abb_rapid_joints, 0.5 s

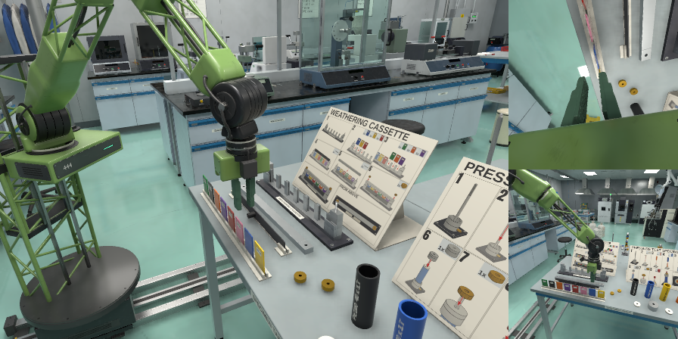R joints 17 47 89 0 44 31, 909 -255 147, -1 0 -100, 74 68 0, 20. Torso joints 628. Base. Camera 1138 -853 519, -29 87 -40, 95 30 -4
MoveAbsJ [16.7,46.8,89.2,-0.1,44.3,30.8], vmax, fine, tool0;
g_MoveTo 20.0;
Set_torso [628.4];
Set_base [0.0,0.0,0.0];

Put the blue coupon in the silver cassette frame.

MoveAbsJ [16.5,47.6,89.8,-0.1,42.8,31.0], vmax, fine, tool0;
Set_base [0.0,0.1,0.0];
